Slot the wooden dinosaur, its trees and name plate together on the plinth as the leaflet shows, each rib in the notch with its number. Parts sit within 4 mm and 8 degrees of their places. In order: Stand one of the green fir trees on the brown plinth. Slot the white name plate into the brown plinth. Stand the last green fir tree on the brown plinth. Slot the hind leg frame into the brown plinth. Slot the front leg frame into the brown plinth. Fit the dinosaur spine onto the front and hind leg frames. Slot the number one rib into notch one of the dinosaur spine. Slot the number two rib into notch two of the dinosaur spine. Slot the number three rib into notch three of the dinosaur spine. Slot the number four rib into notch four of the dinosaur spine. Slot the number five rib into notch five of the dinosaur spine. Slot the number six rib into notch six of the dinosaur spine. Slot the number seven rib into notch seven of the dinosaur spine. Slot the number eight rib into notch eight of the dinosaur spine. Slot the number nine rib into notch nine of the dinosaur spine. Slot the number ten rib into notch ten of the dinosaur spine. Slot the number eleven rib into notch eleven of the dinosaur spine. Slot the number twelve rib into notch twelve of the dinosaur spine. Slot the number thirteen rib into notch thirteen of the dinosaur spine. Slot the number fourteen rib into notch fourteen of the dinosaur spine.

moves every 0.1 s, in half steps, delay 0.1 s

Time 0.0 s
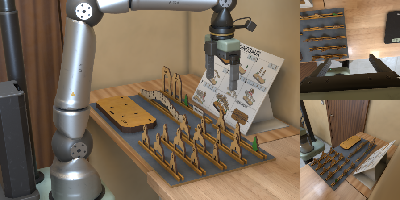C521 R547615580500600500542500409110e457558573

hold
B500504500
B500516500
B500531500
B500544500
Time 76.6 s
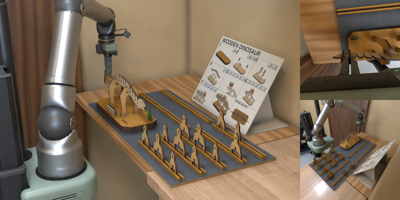C521 R452655745499600499542500409005e432573660

hold
R500500500500500500510
R500500500500500500507
hold
hold
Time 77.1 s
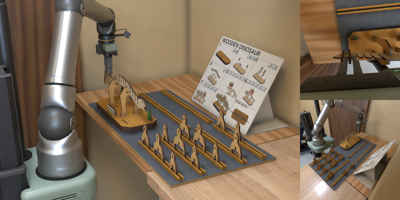C521 R452655745499600499542500409012e432573660

R500484500
R500454500
R505438497500502500500
R516442490500504500500
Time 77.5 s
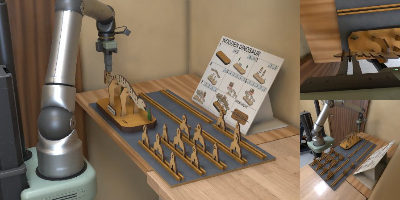C521 R452649745499600499542500409012e432572658

R535458480500508500500
R555474468500512500500
R574488458500518500522
R588498448500522500500
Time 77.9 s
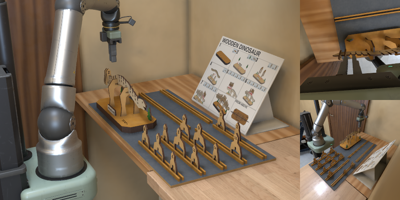C521 R461640739500600500535500406012e435569654

R594508443500522500500
R594514440500522500500
R591518438500522500500
R591520438500524500500
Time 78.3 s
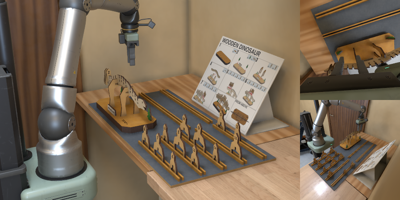C521 R482643727499600500518500402034e440567648

R589522437500524500500
R588524435498522499500
R586524431498522499500
R586524431500524500500
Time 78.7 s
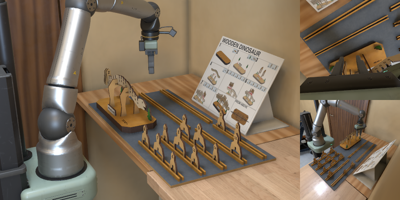C521 R499647714499600500503500400034e444567646

R585524430500524500500e524506496
R583524429500522500500
R580524429501522498500
R583524426500524497500
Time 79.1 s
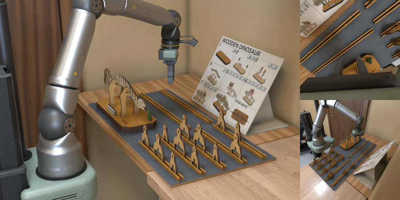C521 R517652699499600500485500401034e450569645

R580524423498524499500
R578524425500522500500
R578522422500522500500
R575522422500524500500
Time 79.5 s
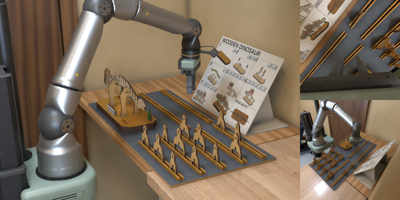C521 R535657682499600500468500405034e458571644

R574522421500524500500
R572520417498522499500
R571518416498522499500
R572516414501522498500
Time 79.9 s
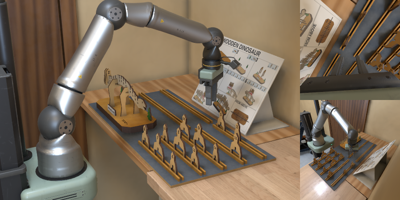C521 R552662664499600500452500412034e469576642

R568516419501522498500
R557518428500520500500
R542518444498514499500
R528516461498510499500
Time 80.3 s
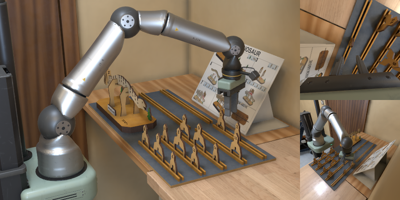C521 R566666647499600500438500422034e480582638

R515510479500506500500
hold
hold
hold
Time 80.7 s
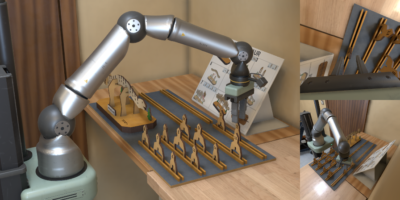C521 R570668641499600500434500425034e484585636

hold
R500514500500516500500
R499528502500532500500
R500534503500536500500
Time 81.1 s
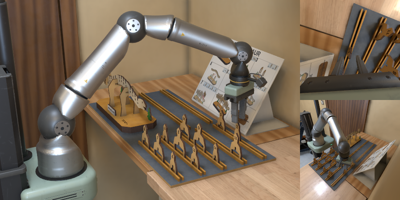C521 R570669641500600500431500428034e484585637

R500528500500536500500
R498520499500536500500
R500510500500534500500
R502504501500520500500
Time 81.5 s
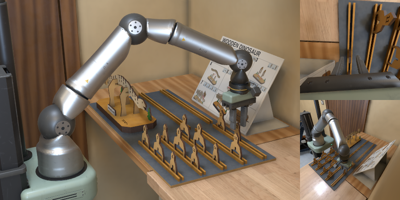C521 R570675641499600500414500450034e485587639

hold
R500500500
R500500500500500500484
hold
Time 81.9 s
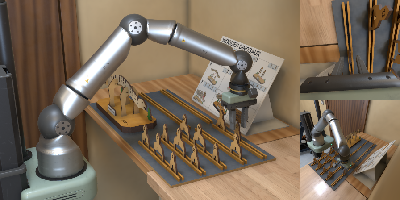C521 R570676641499600500409500458033e485587640

R500500500
hold
R500500500500500500482
hold
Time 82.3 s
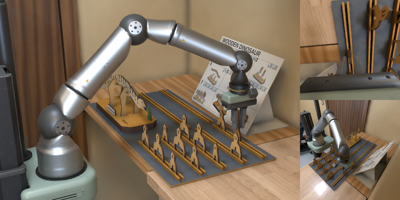C521 R570676641499600500409500458018e485588640

hold
hold
R500496500
R500478500
R496458502e485488503
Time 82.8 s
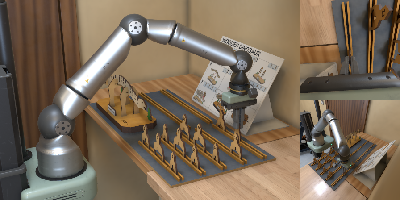C521 R570675641499600500409499458005e485587640

R481452513500494500500
R464454530500486500500
R443458549500478500500
R426460563500472500500
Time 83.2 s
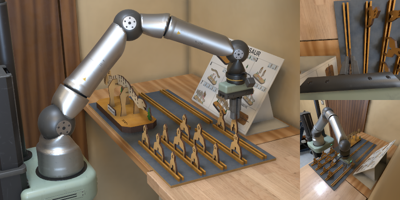C521 R565665646500600501413500452005e476580641

R418462570500468500500
R418464570500468500500
R419464568499468502500
R419462568499468502500
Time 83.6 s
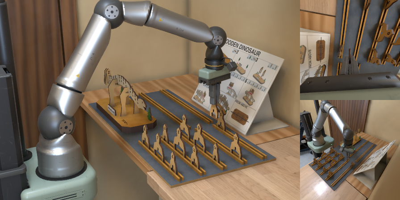C521 R549658659500600501424501434005e464573641

R419464568500468500500
R418464567502468501500
R419464568500470503500
R419464568499470502500
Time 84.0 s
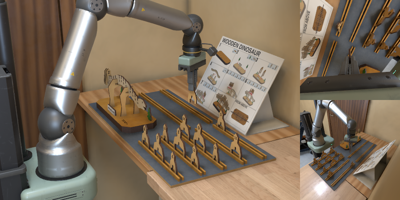C521 R531650674500600500443500418005e452567638

R418466570500468500500
R419466568500468500500
R421468570500468500500
R419470568500468500500
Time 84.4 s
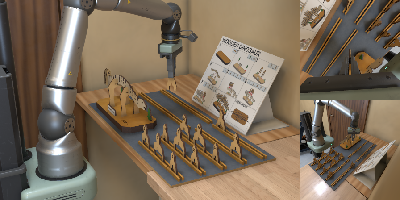C521 R513642689500600500464500407005e443563636

R417472568500468503500
R419476568500470503500
R421480570500470500500
R419482568500468500500
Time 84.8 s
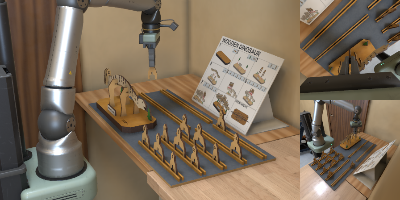C521 R496636704499600500487500401005e438563637

R419488568500468500500
R419494568502468501500
R418500570502468501500
R419506568500470500500
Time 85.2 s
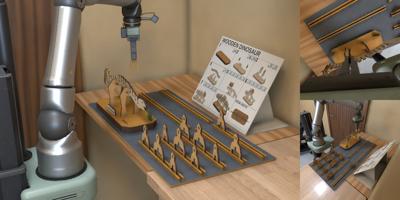C521 R478633720500600500512500401005e435564641

R419514568500470500500e483516543
R424520566500470500500
R437526554500474500500
R455532538502482501500
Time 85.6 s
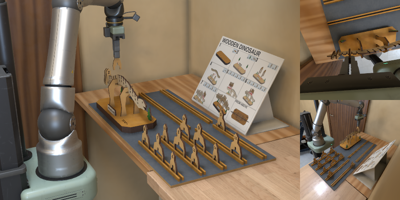C521 R460636735500600499535499406005e432567650

R478532520
R492528506500498500500
R500516500
hold
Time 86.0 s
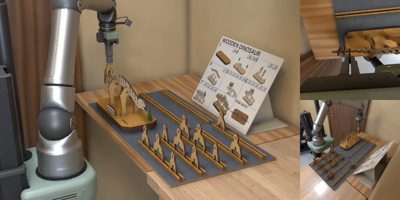C521 R454642740500600499542500409005e431569654

hold
hold
R501506498
R503514500
R503524500
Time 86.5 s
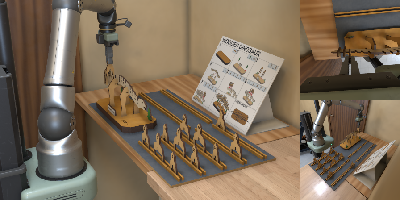C521 R454644740500600499542500409005e431569654

R501530498
R498528499
R500524500
R500520500
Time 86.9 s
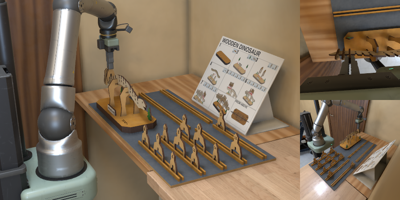C521 R454650740500600499542500409005e432570655

R500518500
R500516500
R500514500
hold
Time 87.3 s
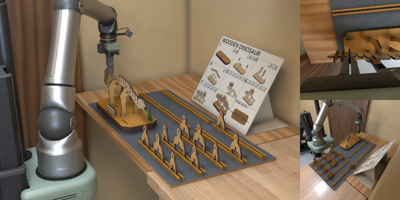C521 R454654740500600499542500409005e432570656

R500502500
hold
hold
R500500500500500500510
R500500500500500500508
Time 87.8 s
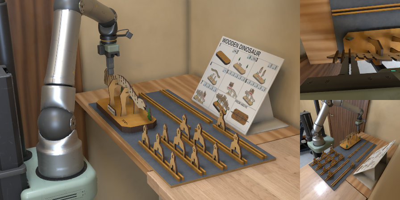C521 R454654740500600499542500409005e432570656

hold
R500488500
R500472500
R501462498
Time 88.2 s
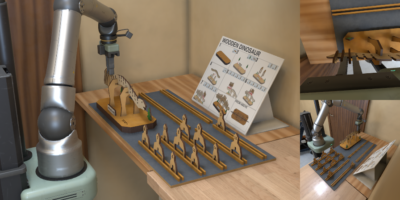C521 R454652740500600499542500409013e432570656

R504460495
R516464484500504500500
R528470469500508500500
R547476450500514500500
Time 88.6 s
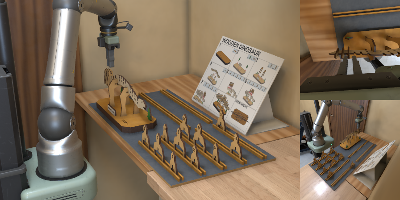C521 R456645738500600499541500409013e432569653

R559484432500518500521
R565490422500520500500
R566496417500520500500
R566500415500520500500
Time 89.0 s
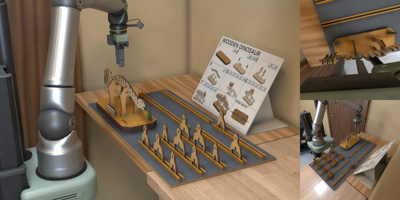C521 R470641722500600500528500404034e434563640

R562502414500520500500
R559504414500520500500
R558508413498520499500
R554510410497522500500
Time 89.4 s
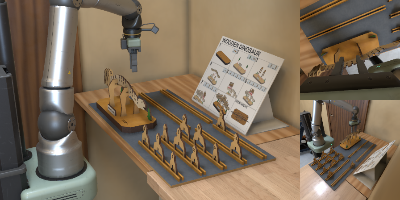C521 R482642705499600501514501401034e434561632

R550510409500522500500
R547512409500520500500
R544514407498520499500
R543516408498520499500
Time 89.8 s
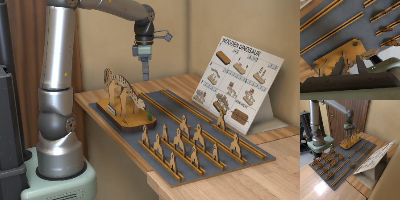C521 R494645683499600500497500400034e433558621

R540516406500520500500
R537518406500522500500
R534518403500522500500
R530518402500520500500
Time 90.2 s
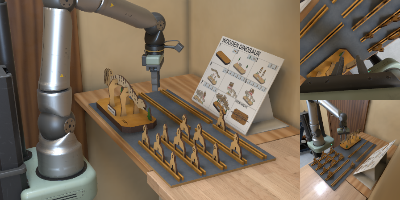C521 R502648665499600500482500402034e432558616

R528520401498520499500
R527522400498520499500
R522522399500520500500
R518522398500522500500
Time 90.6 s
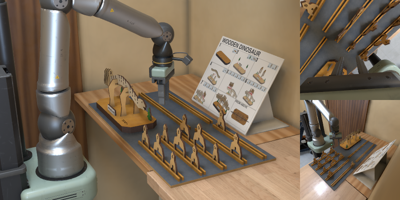C521 R508652643500600500467500405034e431557611

R518522398498522499500
R515524398497520500500
R512526395499520502500
R509526393500520500500
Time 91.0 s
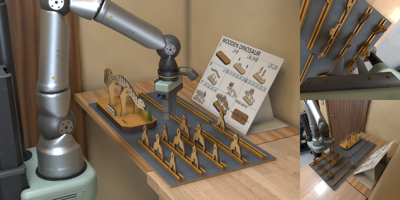C521 R512657620500600500453500412034e432557609

R505526392498520499500
R502526400498520499500
R501524412500518500500
R500522432500512500500e530504514
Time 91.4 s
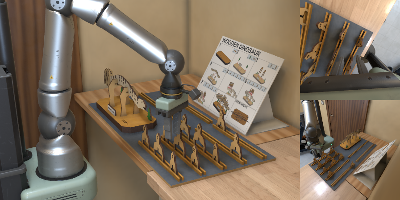C521 R513663597500600501439500420034e436558610

R499518457498508499500
R500510482
R499504492
hold
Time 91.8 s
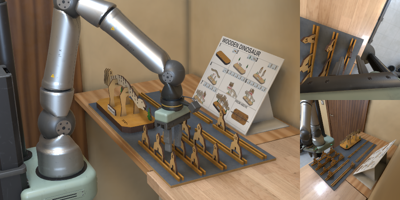C521 R513667587500600500434500425034e441559612

hold
R502514501500516500500
R500530500500532500500
R500532500500536500500
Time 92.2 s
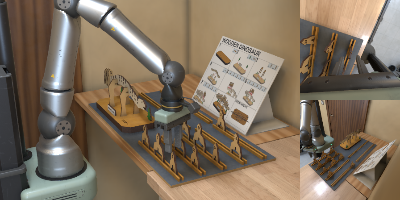C521 R513669586500600500428500430034e444559613

R500526500500536500500
R499518502500536500500
R499512502500534500500
R498504499500522500500
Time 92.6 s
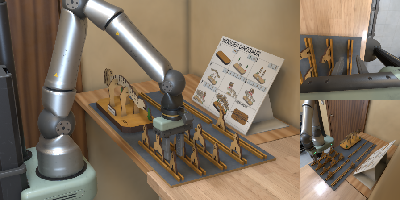C521 R513674587500600500414500450034e447560615

hold
hold
R502500501500498500484
hold
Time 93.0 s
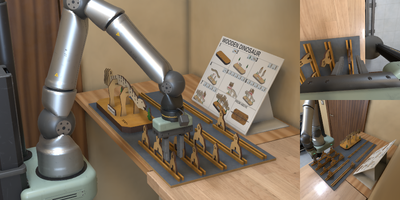C521 R513675586500600500409500458032e448560616

R500500500
hold
R500500500500500500482
hold
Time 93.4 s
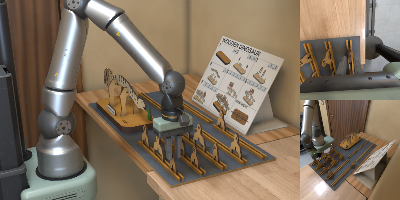C521 R513675586500600500409500458018e448560616

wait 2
R500498500
R500480500
R499458502
R495440506
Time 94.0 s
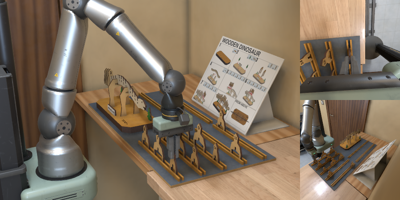C521 R513673586500600500409500458005e446560615

R490430512500496500500
R483424527500490500500
R473424542500486500500
R463430560500480500500
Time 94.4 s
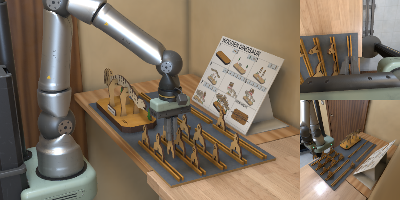C521 R510656591501600500412501453005e427557602

R457438573500476500500
R451452584502472501500
R447464591502470501500
R448468597500470503500
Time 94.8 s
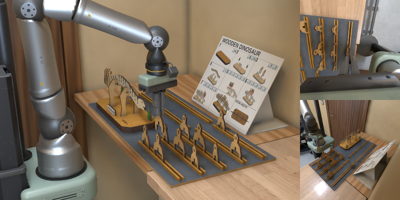C521 R500644607501600500422501437005e413559590

R449468598500470503500
R452470598502470501500e492506478
R452468598502470501500e501504483
R453468599502468501500
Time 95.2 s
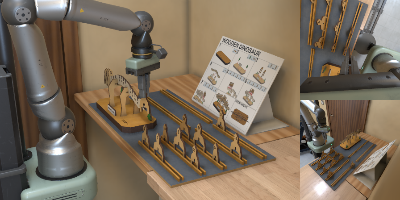C521 R490637626501600500436500423005e411560587

R456468599502468501500
R458470600502470501500
R459470602502470501500
R462472601502468501500
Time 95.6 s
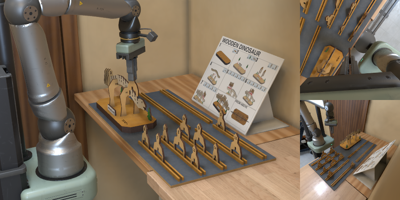C521 R480630647501600500455500410005e413560588

R463474600502468501500
R465478601500470500500
R467480602500470500500
R467484602500470500500
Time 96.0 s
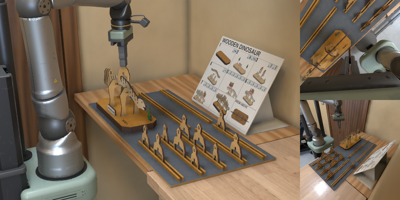C521 R472624669501600500478500403005e419558597

R469488602502470501500
R471494603502470501500
R474500603500470500500
R475508604500470500500
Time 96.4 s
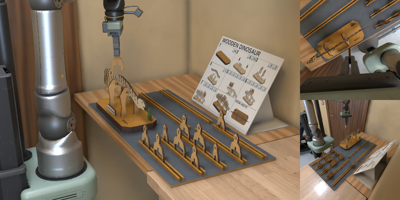C521 R465621692500600500501500400005e425557611

R475514604503470500500
R477524603503470500500
R479534600500470500500
R485546589500474500500e511524580
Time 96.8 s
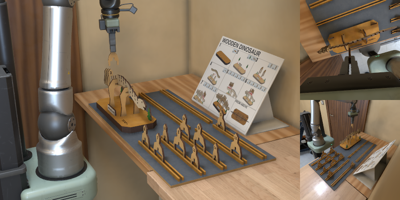C521 R460624715500600500524500403005e430560630

R487554575502480501500
R491560555503486500500
R496564539501488498500
R498554522
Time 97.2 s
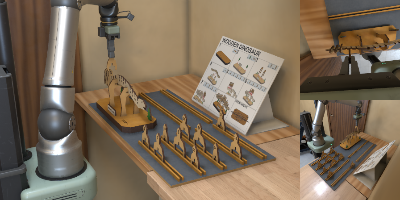C521 R457636732500600500539500408005e433565645

R498538509
R499520502502500501500
hold
hold
